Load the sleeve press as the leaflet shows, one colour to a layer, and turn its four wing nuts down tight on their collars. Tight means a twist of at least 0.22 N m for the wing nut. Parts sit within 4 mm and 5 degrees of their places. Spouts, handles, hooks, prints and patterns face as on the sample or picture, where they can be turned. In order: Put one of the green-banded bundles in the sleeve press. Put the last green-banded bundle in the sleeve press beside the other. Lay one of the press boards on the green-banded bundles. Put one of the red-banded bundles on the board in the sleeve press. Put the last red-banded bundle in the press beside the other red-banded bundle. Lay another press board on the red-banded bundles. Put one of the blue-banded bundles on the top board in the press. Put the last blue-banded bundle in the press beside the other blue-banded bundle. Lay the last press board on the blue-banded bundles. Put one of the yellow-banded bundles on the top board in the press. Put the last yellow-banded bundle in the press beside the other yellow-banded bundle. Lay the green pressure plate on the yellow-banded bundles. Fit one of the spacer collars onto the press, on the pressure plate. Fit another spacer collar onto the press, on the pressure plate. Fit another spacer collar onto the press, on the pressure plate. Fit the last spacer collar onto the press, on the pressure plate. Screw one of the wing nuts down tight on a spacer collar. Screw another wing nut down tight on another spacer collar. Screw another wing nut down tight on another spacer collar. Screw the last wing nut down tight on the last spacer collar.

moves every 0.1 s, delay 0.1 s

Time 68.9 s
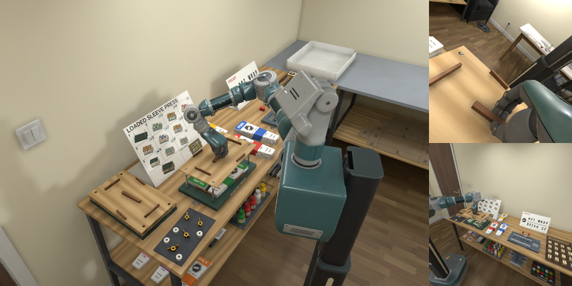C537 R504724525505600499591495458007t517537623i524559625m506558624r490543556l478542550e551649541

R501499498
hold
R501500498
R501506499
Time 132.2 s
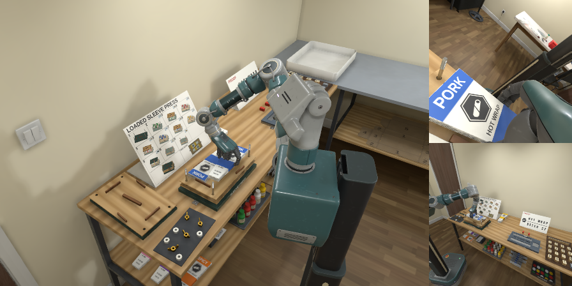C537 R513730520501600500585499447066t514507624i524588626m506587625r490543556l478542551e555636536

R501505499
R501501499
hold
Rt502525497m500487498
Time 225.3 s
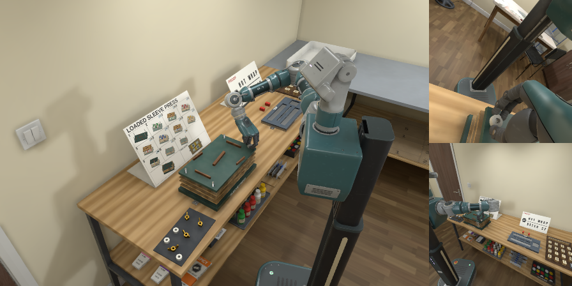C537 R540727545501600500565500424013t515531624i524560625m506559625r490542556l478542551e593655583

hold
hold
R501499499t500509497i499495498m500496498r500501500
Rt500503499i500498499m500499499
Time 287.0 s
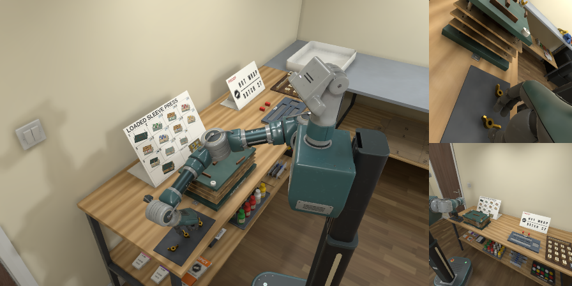C537 R472749444501600500572499569026t515526625i523567625m506567625r490541565l479540559e502679485

R501508500
R501513499
R501514499
R501512500
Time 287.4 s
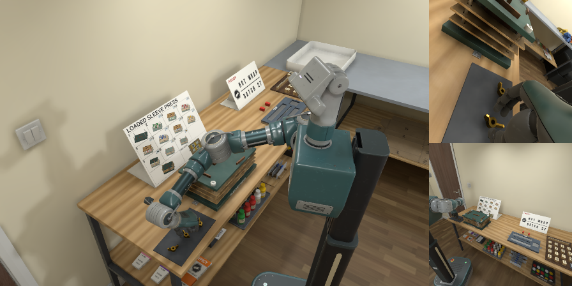C537 R472754444501600500573499569026t515526625i523567625m506567625r490541565l479540559e502682484

R501510500
R501507500e502508497
Re502507498
hold
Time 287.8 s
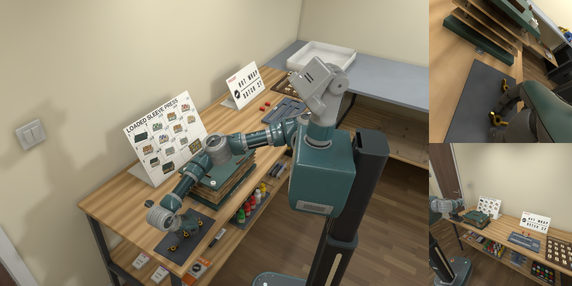C537 R472756444501600500573500569025t516526625i523567625m506567625r490541565l479540559e503684484

Rt499500500
hold
Rt500506500i500496500m500495500
R501501500t500505500
Rt500506500i500496500m500495500
R502501500t500507499i500496500m500495500
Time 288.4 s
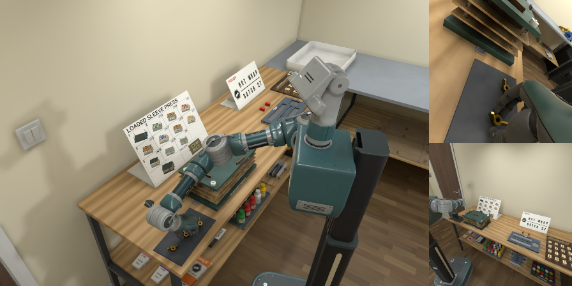C537 R472756444501600499573500569020t515528625i523563625m506563625r490541565l479540559e503684484

Rt500507499i500496500m500495500
Rt500507499i500496500m500495500
R502497500t500507499i500495500m500495500
R502489501t500503499i500499500m500499500
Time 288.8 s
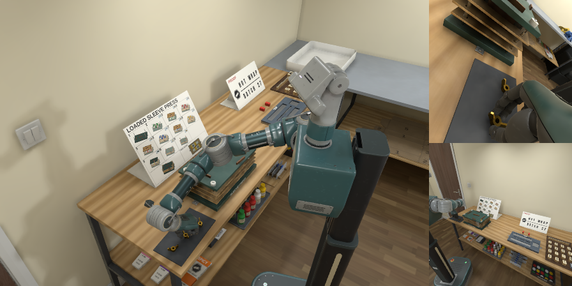C537 R472756444501600499573500569012t515531625i524559625m506558626r490541565l479540559e503684484

R504479504t500507498i499498499m500497498
R508469509500501500500t500511497i499496498m500495497r500500497l500500498
R514464516500502500500
R519463524500503500500t500511497i499494498l501500497e499471538
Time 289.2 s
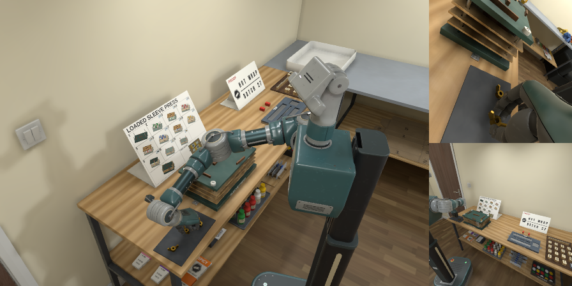C537 R474747447501600500573500568010t515533625i523559625m506557625r491541564l479540558e502679492

R522465529500503500500t501512496m499494497r499500497e500457540
R523465532501503500500t501513496i499493498l501501498e503450538
R524467533501503499500t501513496r500500497l500500498
R523469535500504499500r500501497l500500498
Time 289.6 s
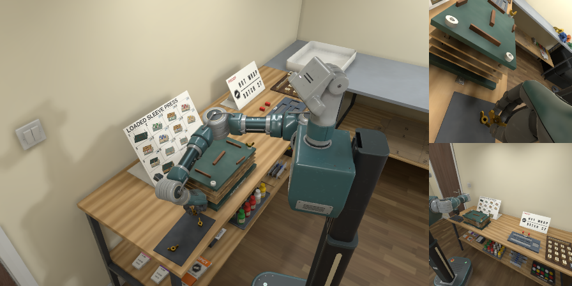C537 R482732459500600500576500565009t516533624i524559625m506557625r490541561l479540555e503662508

R523472537500504499500l500500498
R523473539500504499500r500501497l500501498
R523476536500503499500e520433523
R521479533500503500500e520435518
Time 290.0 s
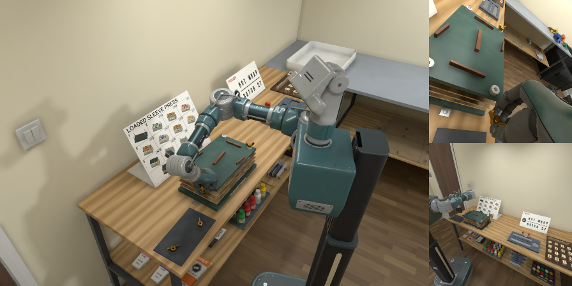C537 R492721474501600499579500561009t516533624i524559625m506557625r490542557l478541552e511649524

R517483527501503500500t500513496r500501499l500501499
R513494519500502499500
R506500510
R503501503
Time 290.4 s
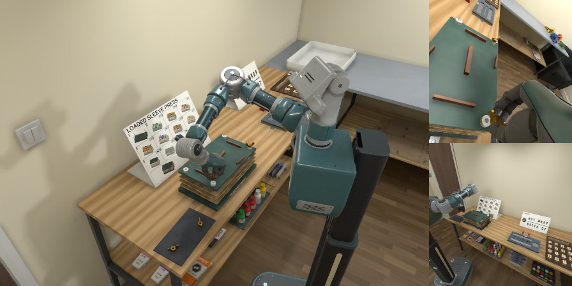C537 R498716484501600499581500559009t516533624i524559625m506557625r490542556l478542551e517640531

hold
hold
hold
R500506498503500500500
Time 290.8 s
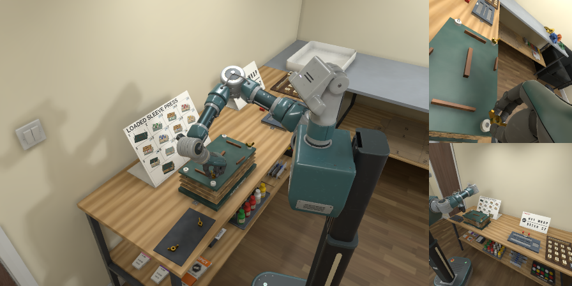C537 R498716485501600499581500559009t516533624i524559625m506557625r490542556l478542551e517639531

R500512497505500500500
R500514496504500500500i498492497
R501512498503500501500
R501509499
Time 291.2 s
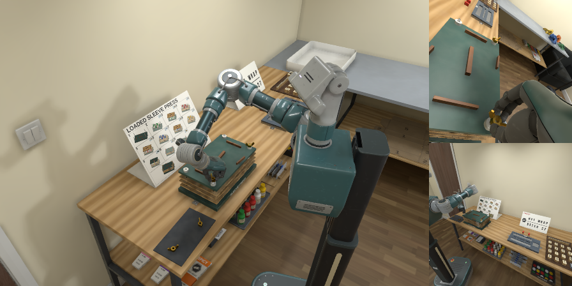C537 R498721484501600504581497559009t515533624i523558625m506557625r490542556l478542551e514642528

R502507499
R501506498
R501505499
R501503499
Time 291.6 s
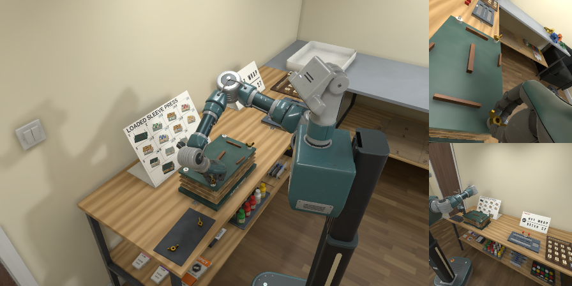C537 R498724484500600505581497559009t515533624i523558625m506556625r490542556l478542551e514643527

R501501499
hold
hold
R499500500499495499500t500507498i500496499m500498499
R498499502498490499500t500499500i500499500m500499500
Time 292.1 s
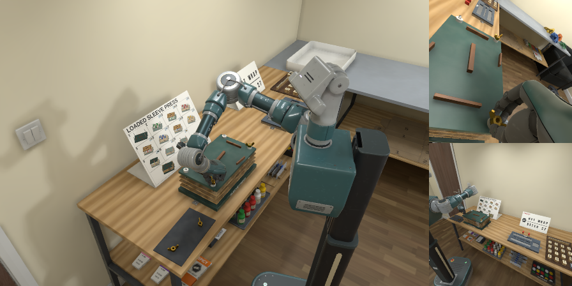C537 R498724485501600504580497560009t515533624i523558625m506556625r490542556l478542551e514644527

R497498506498487500500i500501500m500501500
R496497511498486500500t500498500i499502500m500502500
R496497517498486500500t500499500i500503500
R500497519498486500500t501499500i500503500m500502500
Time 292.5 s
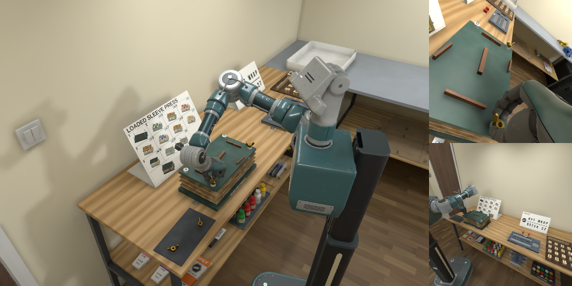C537 R496723489501600501567499574014t515530625i523560625m505559625r490542556l478542551e516642530

R508498519498486500500t500493500i500508500m500510500r500500503l501498502
R514499516499486500500t500488500i500513500m500515500r500499504l501498503
R520500510500487500500t500491499m501512500r500497504l501498504
R522500502501487500500t500496499r500499505l500499505
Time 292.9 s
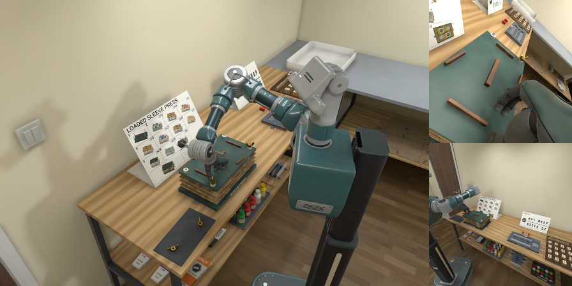C537 R501723495500600499551501586041t517517625i523573625m506572625r490541560l479539554e521641537

R519500491501486500500t498500499r500499504e499495497
R513500482501486499500t497502499r500501503l500500503
R503500476500486499500t494502499r500500502
R493500476500486500500t493501500r500500502l500500501
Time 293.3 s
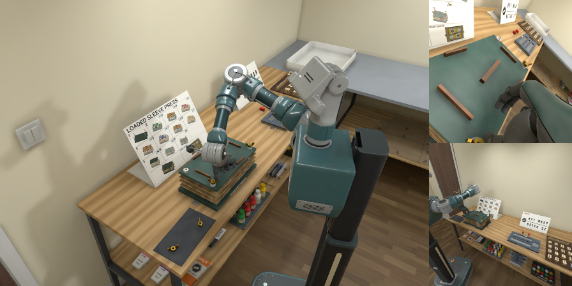C537 R506723491501600500534500594039t517520623i523574625m506574625r490541564l479539559e519639533

R481500482500486500500l500500501
R475500490500486500500t498497501
R473500501500487500500t501497501
R477500510500487501500t502497501
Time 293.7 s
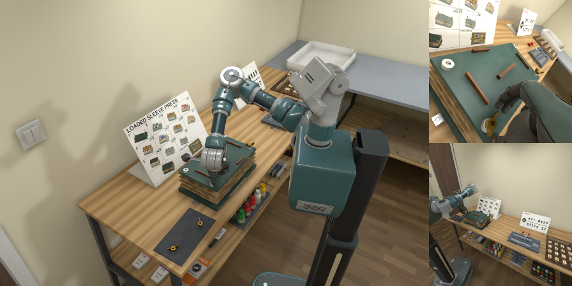C537 R497723487502600500515500599040t510519624i523574625m506574625r491540566l478539559e516639529

R485499519500487501500t504498501
R494499523500486501500t506500500
R505500521500486500500t506503500
R513500516501487500500t505506500
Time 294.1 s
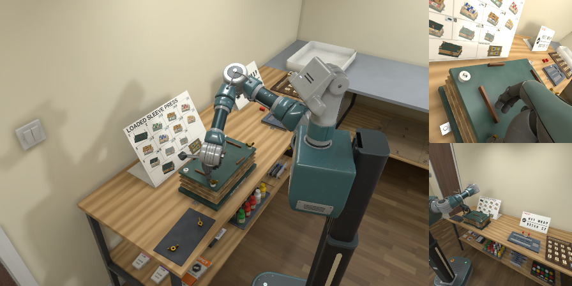C537 R493723495501600499495501600046t515513625i523574625m506574625r491540566l478539560e522638536

R519500507501487500500t502508499
R522500496500487500500t499508499e507495505
R519500486500486500500t497506499
R513500478500486500500t495503500
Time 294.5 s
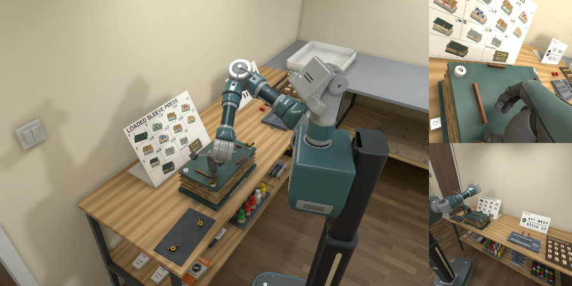C537 R500723495500600500477500597037t520523624i523574625m506574625r491540566l478539560e525636538

R502501474500486499500t494499500
R492501474500486499500t494496501
R482501480500486500500t497494501
R476500488500486500500t499493501
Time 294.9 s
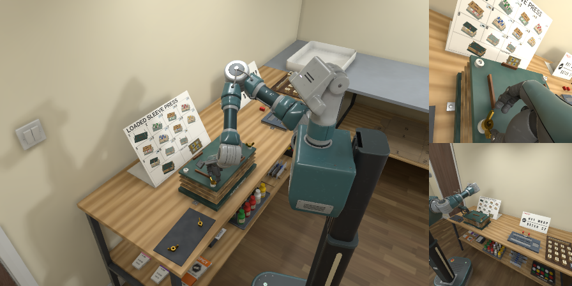C537 R498724486501600500458501591036t511524624i523574625m506574625r491540566l478539560e520635533

R475500500500487500500t502494501
R478500510500487501500t504496500
R487500518500487501500t506500500
R496500521500487501500t506503500
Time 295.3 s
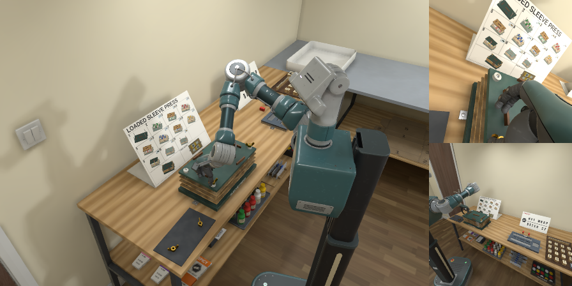C537 R489724489501600500442501581047t513512625i523574625m506574625r491540566l478539560e524635537

R507500519500487500500t504507500e527503527
R515500513500486500500t501508499e528509528
R522500503500486500500t498508499e522509521
R524500494500486500500t494505499
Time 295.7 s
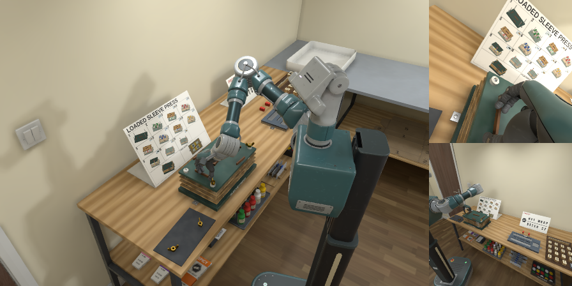C537 R492724495501600500427501569039t521520624i523574625m506574625r491540566l478539560e533637547

R520500483501486500500t493502500
R513501475501486500500t493498500
R501501471500486500500t496496501
R491501473500487500500t499495501
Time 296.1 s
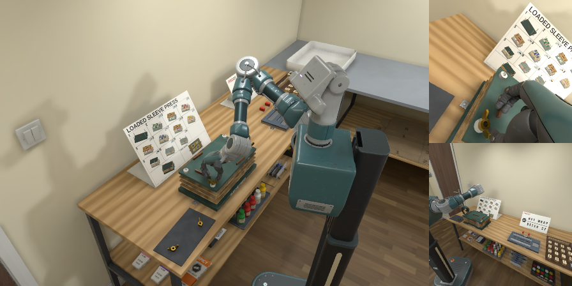C537 R497724487500600501415500553035t512524623i523574625m506574625r491540566l478539560e531637545

R482500481500487500500t501494501
R477500489500487500500t504495501
R476499501500486500500t505498501
R480500510499486500500t506501500e521504518
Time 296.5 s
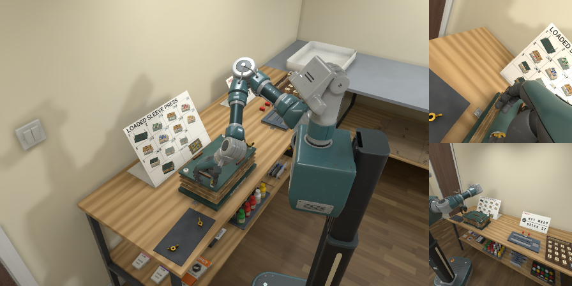C537 R489724482501600501407501536046t512514625i523574625m506574625r491540566l478539560e530636543

R489499517499487501500t505505500e530512525
R499500520500487501500t503507500e536518529
R510500518500487500500t499508499e540520529
R518500513500486500500t496507499e541520526
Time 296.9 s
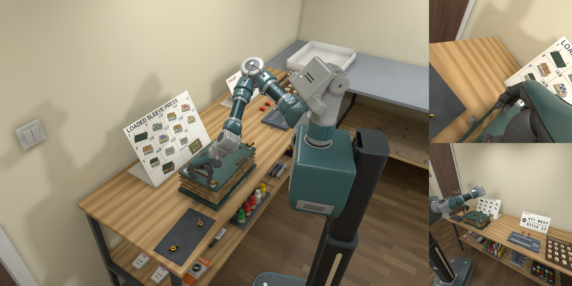C537 R487724489501600500402501517041t522518625i523574625m506574625r491540566l478539560e542641554

R524500502500486500500t493504499e534519520
R525501492500486500500t491500500
R520502483500486500500t492496500
R513501477500486500500t496494501
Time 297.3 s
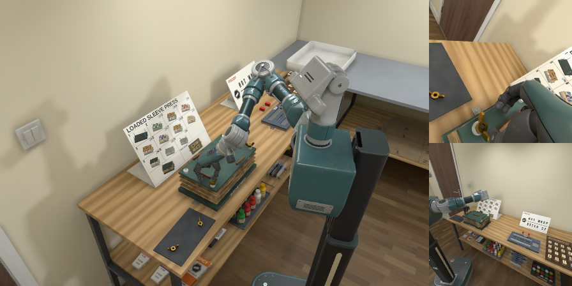C537 R495724488500600500400500498034t512525623i523574625m506574625r491540566l478539560e551646559

R505500477500487500500t499493501
R500500481500488500500t502493501
R499500488500492500500t505495501
Rt507497501
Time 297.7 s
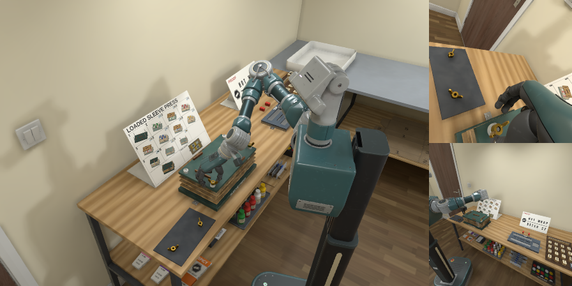C537 R496724481500600500402500482042t508517624i523574625m506574625r491540566l478539560e548646558

Rt508500501
Rt508501500
Rt507502500
Rt507503500
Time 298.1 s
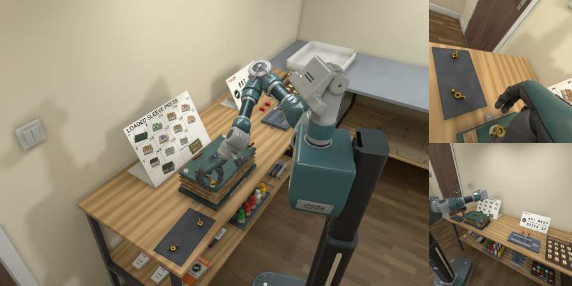C537 R496724481500600500402500481044t514515625i523574625m506574625r491540566l478539560e548646557

Rt504502500i500499500m500499500
R501499501500499500500t500502500i500493500m500494500
R503499504500497500500i500489500m500489500
R505499506500496500500t498509499i500498500m500499500e519505510
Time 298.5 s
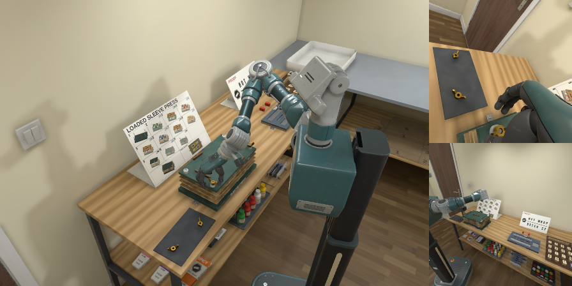C537 R496724481500600500402500479038t517515625i523568626m506568625r491540566l478539560e549646558

R505499507500495500500t500526495i499493498m499493497r500500498l501501498e520509509
R504499504500495500500t503539488i498486495m499486494r500500497l501500497e516507507
R503499501500495500500t499497501i501498501m500498501r500500501l500500501
R501499499500504500500t500497501i501504501m501504502l500500502
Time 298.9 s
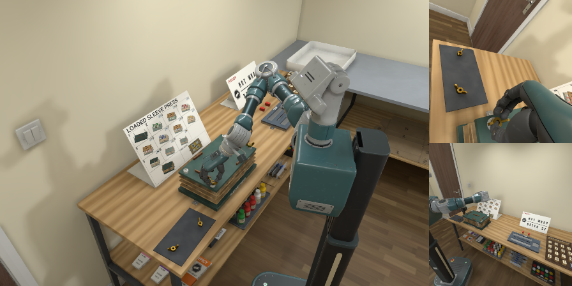C537 R498724484500600500404500472008t516536622i522558623m506560623r491540564l479539558e555648561

R500500499500517500500t500509497i500499500m500497499r499500500l500501500
R501500499501531500500t501517495i499492497m500492497r500500497l500500497
R500500499501541500500t501513496i499493498m500493498r500500497l500500497
R499500499501546500500t502510497i500496499m500493498r500500497l500500498e451505476
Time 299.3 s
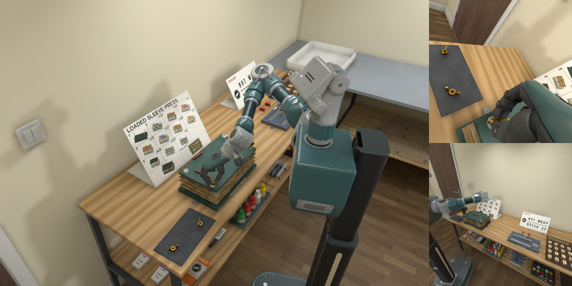C537 R498724484501600500400501509004t515540621i522555622m507561624r490540563l479539557e546650557

R499501499500547500500t502509497i500498500r500500497l501501498e450501470
R499501500501548500500i500498500m499492497l501501498
R499501500501548500500t502506499i500500501m499494498r500500497l500501498e457501466
R500501500501548500500t501502500i500502501m499496499l500500498e462489465
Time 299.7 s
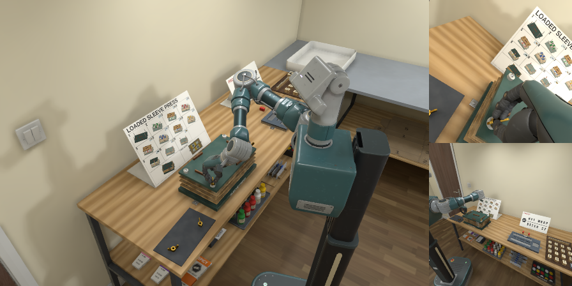C537 R498724484501600499427501568002t515540621i522554623m506560624r490540560l479541554e527651544

R500501500501548500500t501500501i501503502r500501497l500500498e467475462
R501501501502548499500t502498501m500497499l500501498e473468462
R501501501501548499500t502497502i501502501m500497500r499502499l500501499e481475469
R501502501501548500500t501496502m500498500r499501501l500500501e487485478
